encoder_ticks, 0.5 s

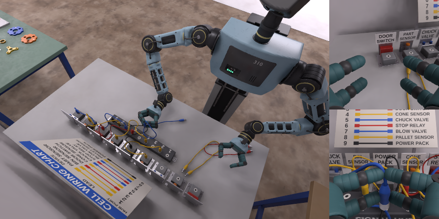R joints 24 67 -84 108 107 67 46, 475 -301 109, 100 1 3, 1 -100 1, 0, tips 19 -7 108, 19 7 107, -19 13 107, -19 -12 107. L joints -9 48 -45 131 133 46 -13, 438 128 143, 94 -21 -27, -22 -98 -1, 48, tips 19 32 116, 19 -32 116, -19 -32 116, -19 32 115. Torso joints 770. Base. Camera 806 -30 930, -49 -24 -84, -52 85 6
2316,2814,1094,3273,3260,2814,2567,0,19,-7,108,19,7,107,-19,13,107,-19,-12,107,1942,2589,1538,3541,3565,2575,1903,48,19,32,116,19,-32,116,-19,-32,116,-19,32,115,770,0,0,2048

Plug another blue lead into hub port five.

2359,2739,1132,3164,3307,2733,2569,0,19,2,100,19,-7,96,-19,-2,96,-19,3,96,1941,2589,1538,3541,3564,2574,1904,48,19,32,116,19,-33,116,-19,-32,115,-19,33,115,770,0,0,2048
